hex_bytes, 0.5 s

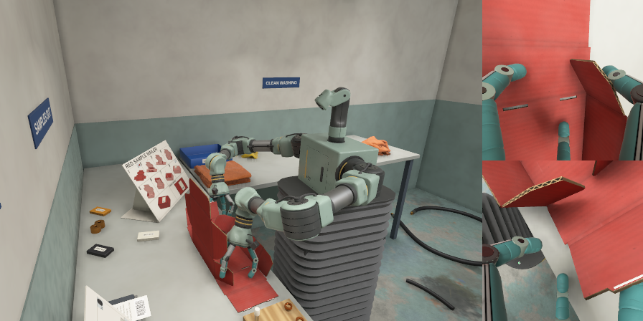R -75 662 1150, 14 91 -40, -78 35 52, 63, tips 0 -38 140, 36 21 144, -34 20 140. L -19 671 808, -22 91 -35, -46 -41 -79, 111, tips 0 64 147, 56 -28 146, -57 -30 146. Base. Camera 701, 0 33 94, 100 -2 0

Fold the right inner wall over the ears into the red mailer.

88972E7137B191E3D377C8007B483D84D82C8357BC822844800800800800800800386800800800800800800800800800800800800
